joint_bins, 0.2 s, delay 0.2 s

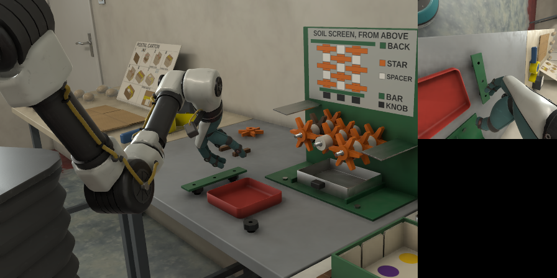R joints 24 6 97 11 -89 -86, 551 -298 83, 39 -54 -75, 31 84 -44, 59, tips 15 9 124, 23 84 125, 7 84 125, -10 40 66, -21 39 59. Torso joints 365. Base. Camera -494 -660 480, 89 35 -30, 34 -94 -8

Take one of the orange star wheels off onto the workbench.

121 127 129 102 142 89 158 128 128 128 128 128 128 128 128 128 128 128 128 128 128 128 128 128 128 128
